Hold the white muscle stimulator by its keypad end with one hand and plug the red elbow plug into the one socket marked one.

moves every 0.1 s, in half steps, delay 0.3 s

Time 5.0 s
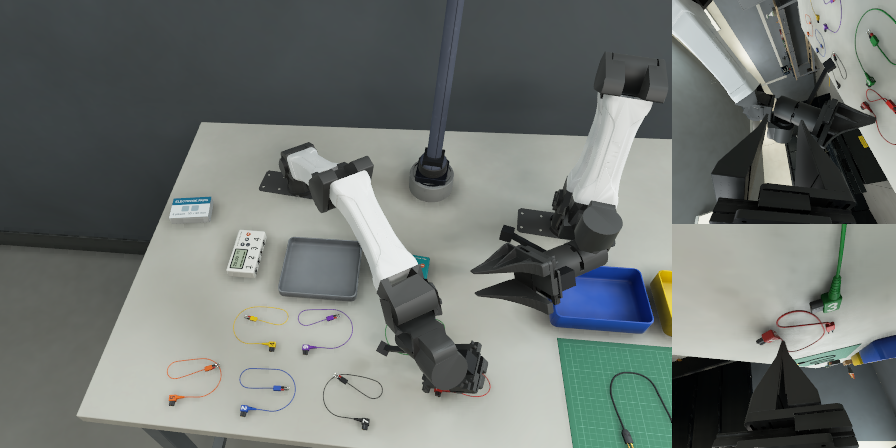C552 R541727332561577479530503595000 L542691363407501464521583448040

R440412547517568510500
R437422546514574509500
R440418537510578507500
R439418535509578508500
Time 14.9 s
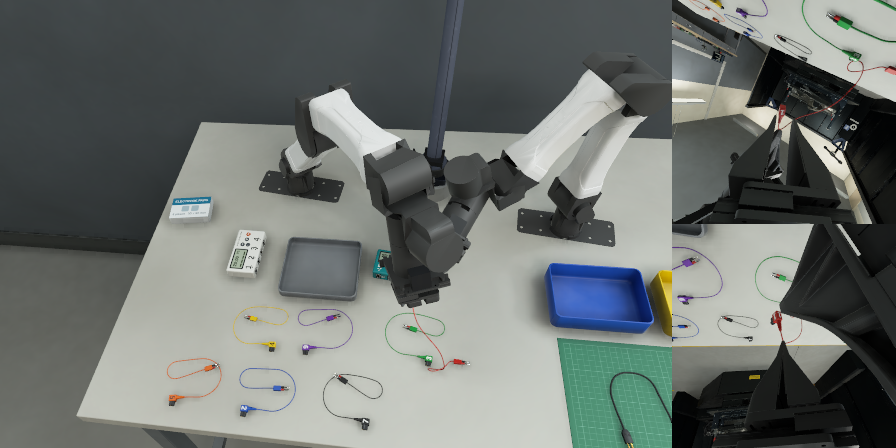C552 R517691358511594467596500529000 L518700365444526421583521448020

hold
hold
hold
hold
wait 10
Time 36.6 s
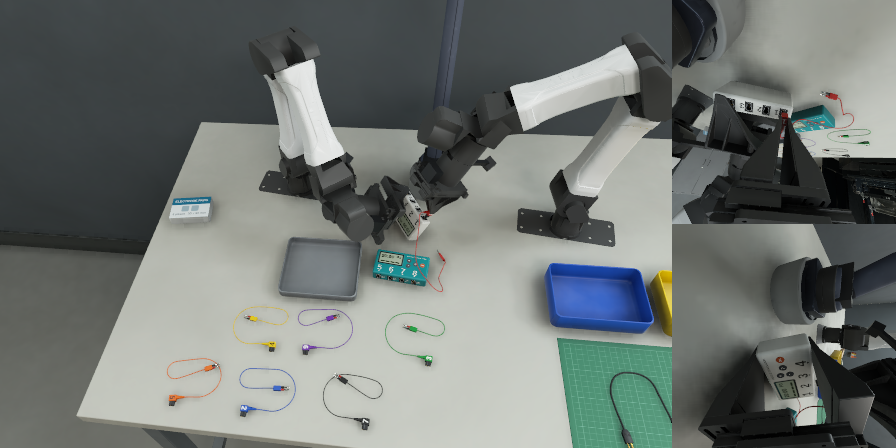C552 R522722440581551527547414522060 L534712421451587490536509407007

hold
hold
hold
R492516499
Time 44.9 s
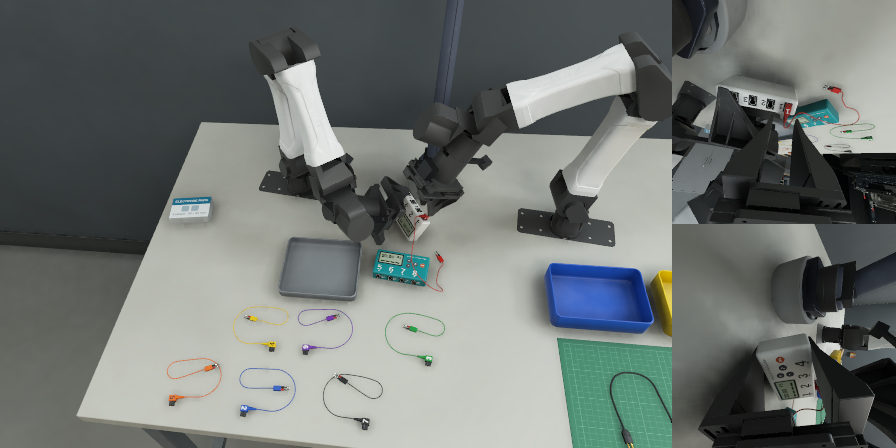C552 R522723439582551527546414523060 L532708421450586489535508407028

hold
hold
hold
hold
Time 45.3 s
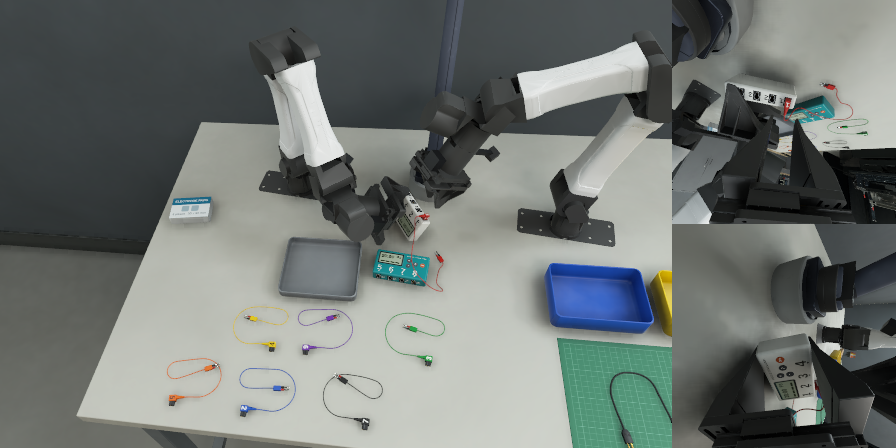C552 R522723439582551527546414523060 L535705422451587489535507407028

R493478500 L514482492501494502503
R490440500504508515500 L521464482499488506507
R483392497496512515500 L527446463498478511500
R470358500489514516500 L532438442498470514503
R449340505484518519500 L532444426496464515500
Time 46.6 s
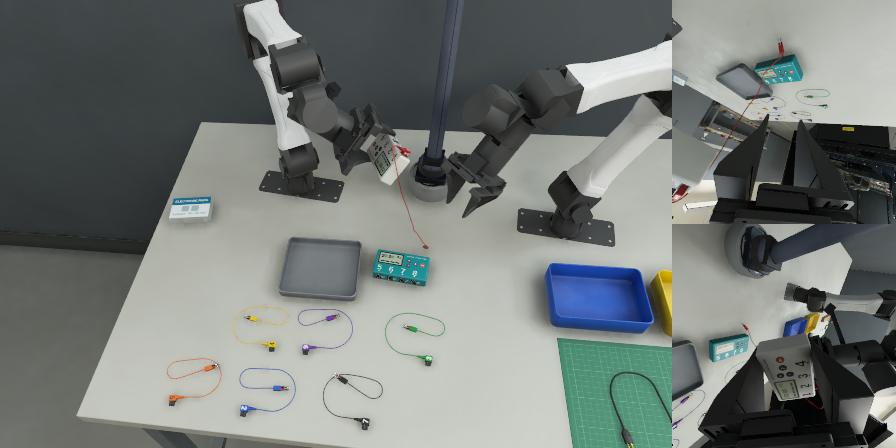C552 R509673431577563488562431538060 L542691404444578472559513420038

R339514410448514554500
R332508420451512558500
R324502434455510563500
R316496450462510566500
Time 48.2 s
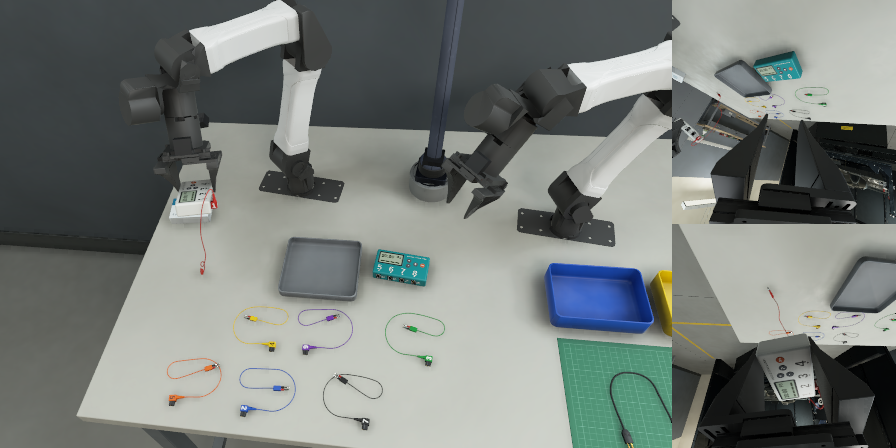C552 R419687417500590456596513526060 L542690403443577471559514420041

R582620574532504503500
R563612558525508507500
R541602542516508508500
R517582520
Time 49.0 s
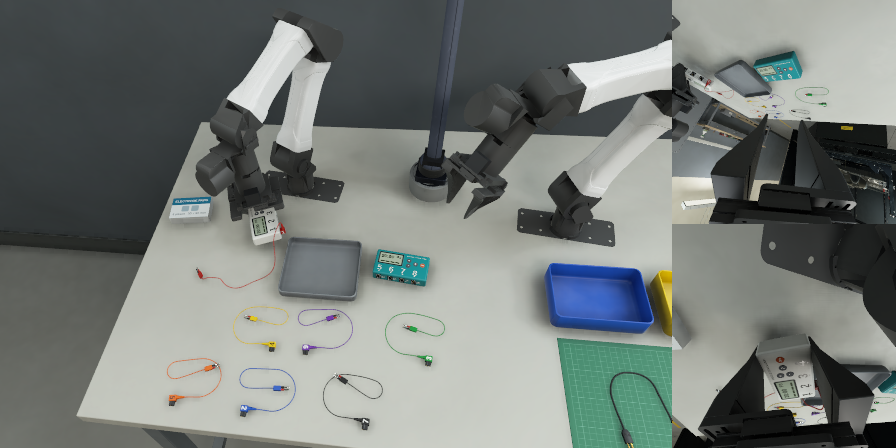C552 R441724439506600493595497532060 L542690403443577471559514420041

hold
hold
hold
hold
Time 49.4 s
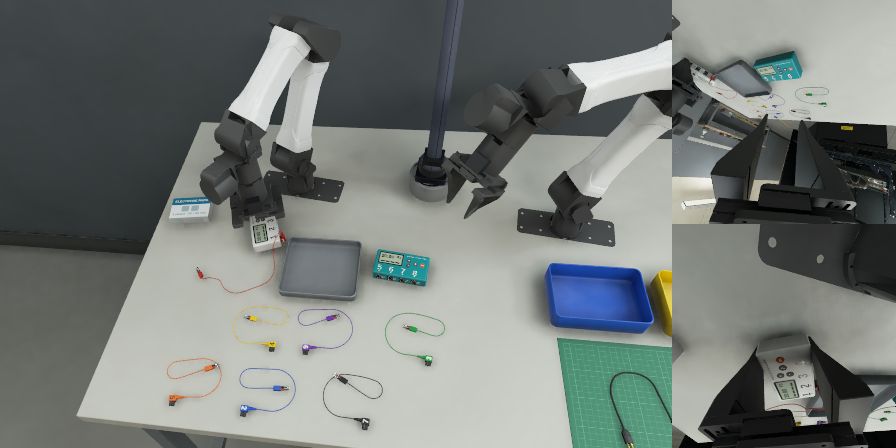C552 R440729438504600491595499530060 L542690403443577471559514420041

hold
hold
hold
hold
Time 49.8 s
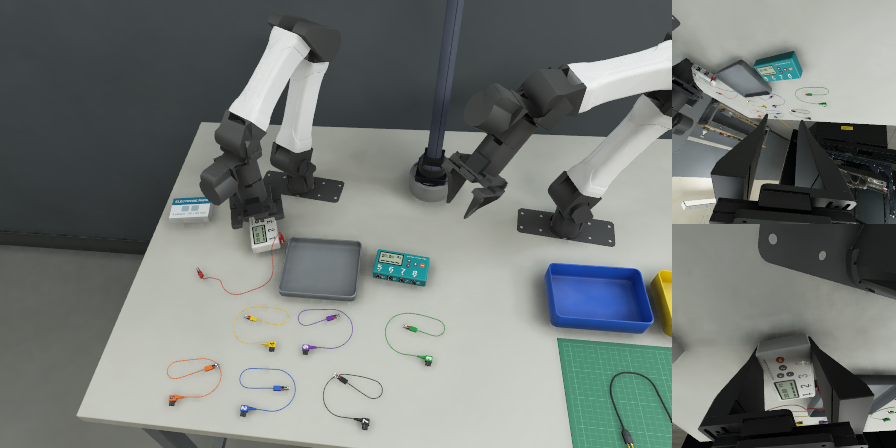C552 R440729437503600491596500529060 L542690403443577471559514420041

hold
hold
hold
hold
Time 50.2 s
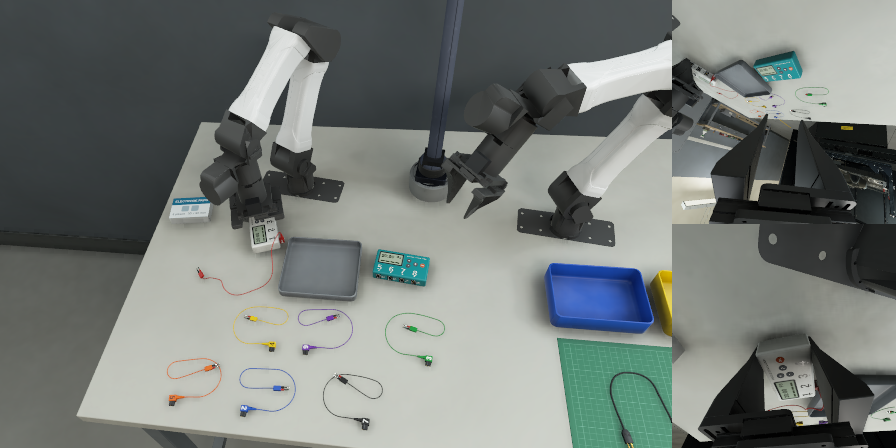C552 R440729437503600491596500529060 L542690403443577471559514420041

hold
hold
hold
hold
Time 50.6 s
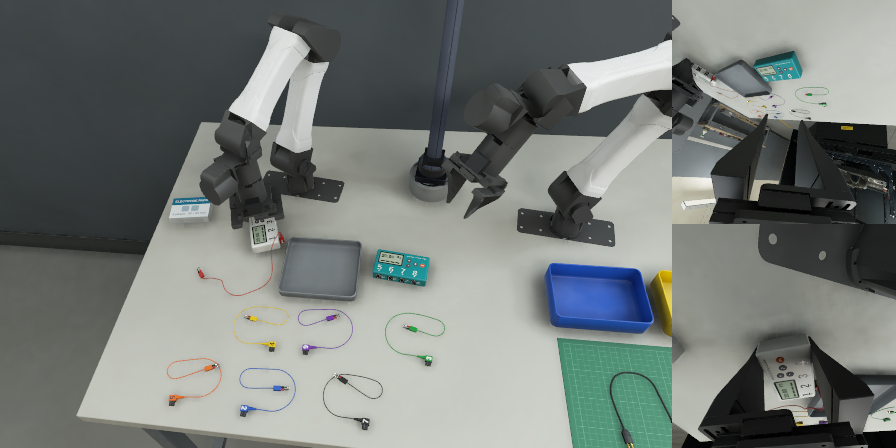C552 R440729437503600491596500529060 L542690403443577471559514420041

hold
hold
hold
hold
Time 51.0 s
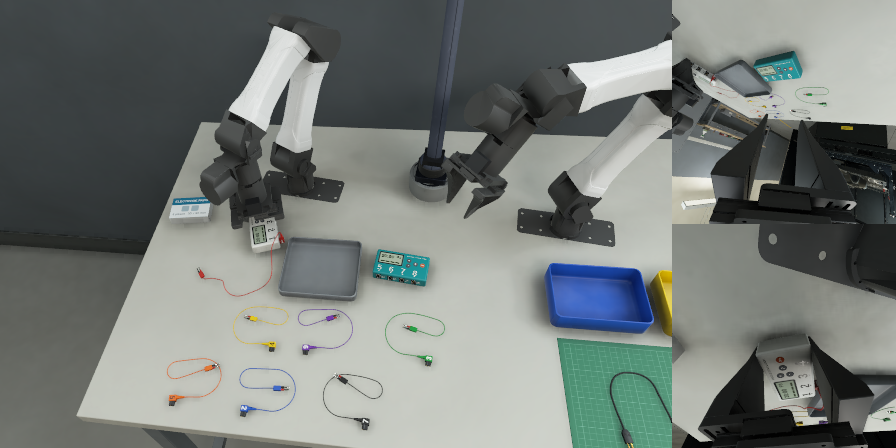C552 R440729437503600491596500529060 L542690403443577471559514420041

hold
hold
hold
hold
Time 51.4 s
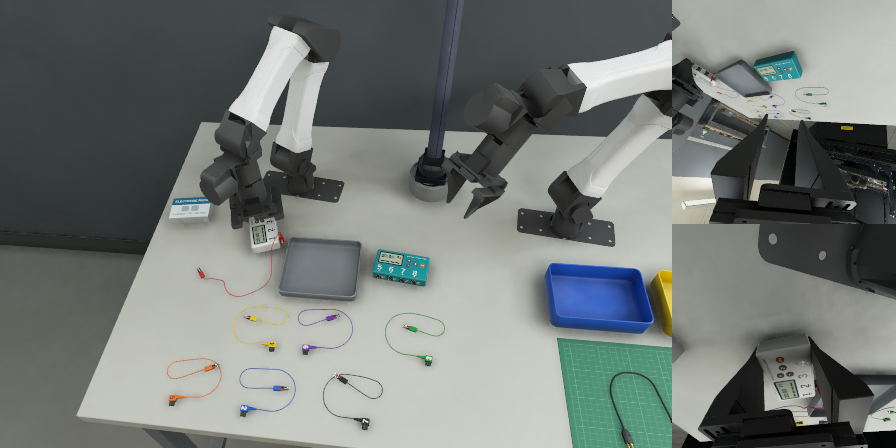C552 R440729437503600491596500529060 L542690403443577471559514420041

hold
hold
hold
R495502494497500502515
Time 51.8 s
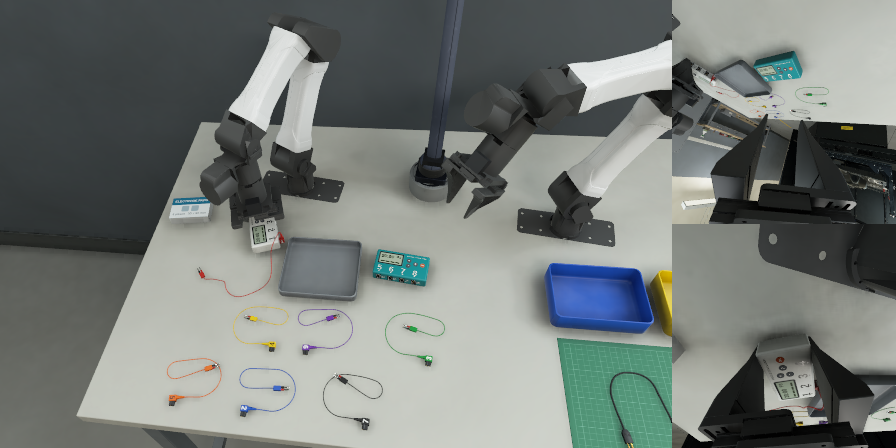C552 R440729437503600491596500529060 L542690403443577471559514420041

hold
hold
hold
R487500490
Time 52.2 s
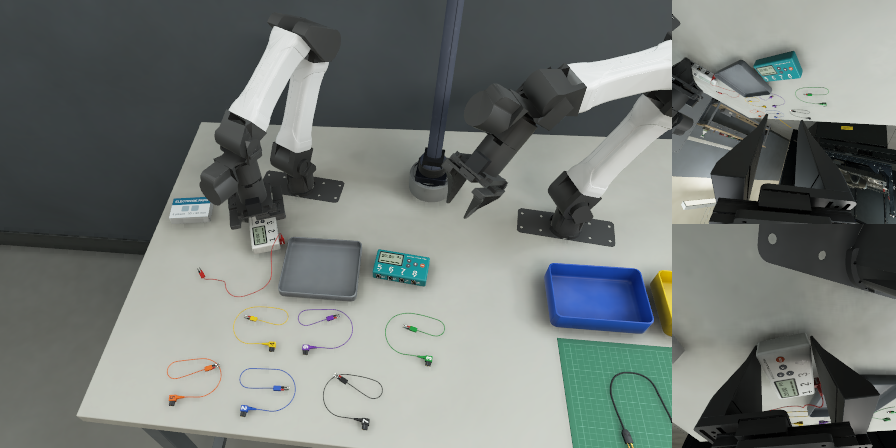C552 R441729438505599491596498529074 L542690403443577471559514420041

R487480490
R487452490
R486414488
R491388494
R493378500
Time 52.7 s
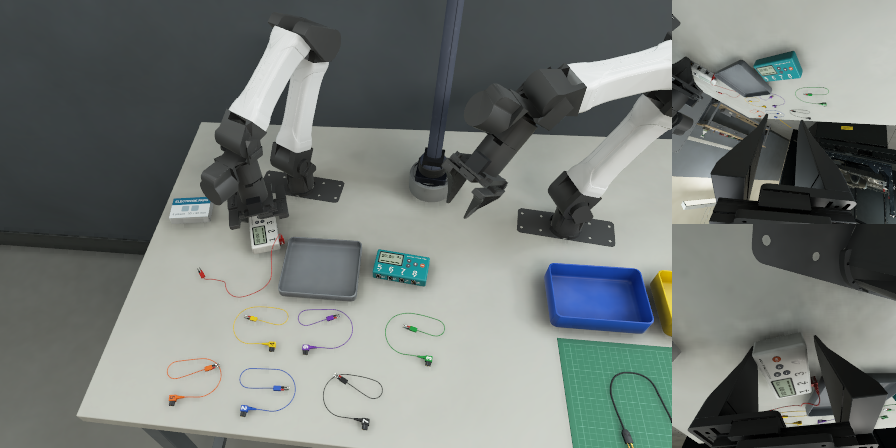C552 R441729437504599491596499529075 L542690403443577471559514420041

R495380506
R498396514
R503412518
R508442521
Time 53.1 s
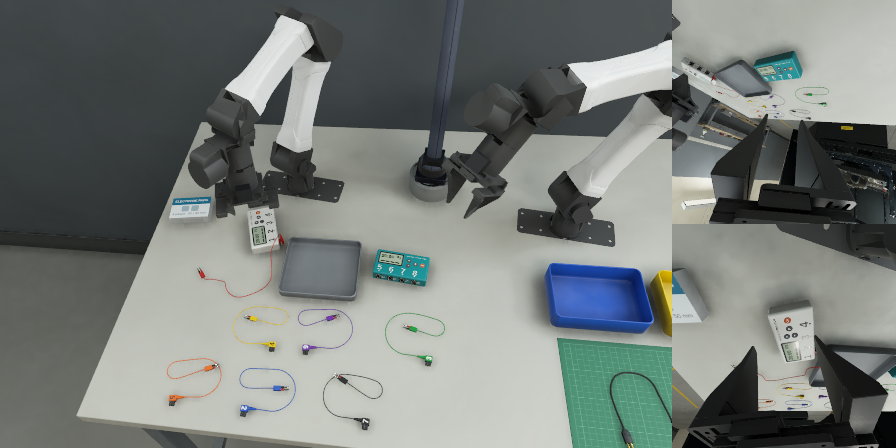C552 R437714432499599484596505528075 L542690403443577471559514420041

R510466520
hold
hold
R503498510
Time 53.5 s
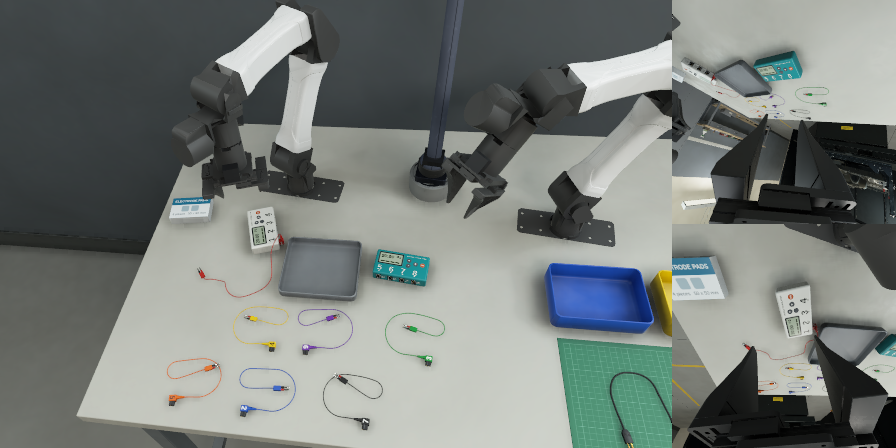C552 R435699431500599485596504528075 L542690403443577471559514420041

hold
hold
hold
hold
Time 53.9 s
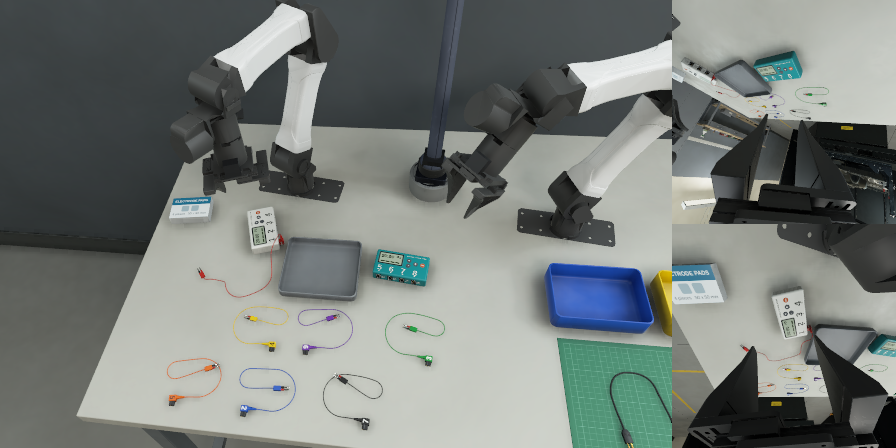C552 R436698432502599488596501529075 L542690403443577471559514420041

hold
hold
hold
hold
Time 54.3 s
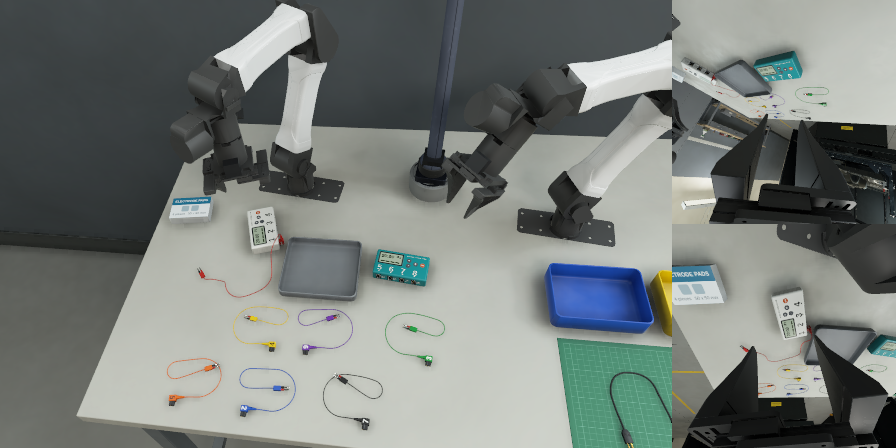C552 R436698433502599489596501529075 L542690403443577471559514420041

hold
hold
hold
hold
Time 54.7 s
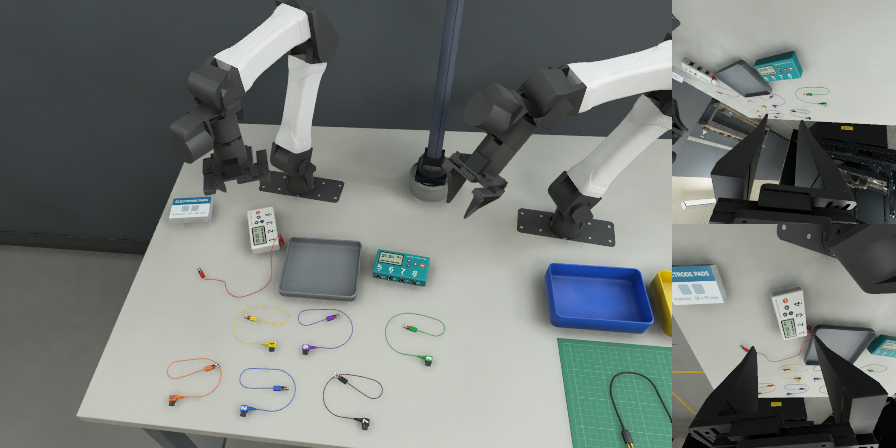C552 R436698433502599489596501529075 L542690403443577471559514420041

done
